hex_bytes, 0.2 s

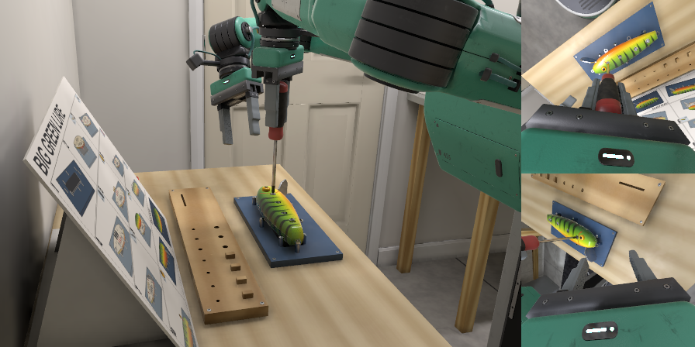R -31 276 991, 13 86 -49, -68 44 59, 70. L 34 209 864, 0 100 0, -43 0 -90, 29. Base. Camera 387, 1 34 94, 100 -3 0

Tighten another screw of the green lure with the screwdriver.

8008008008008008005C48068037F18018062EAD48800800800
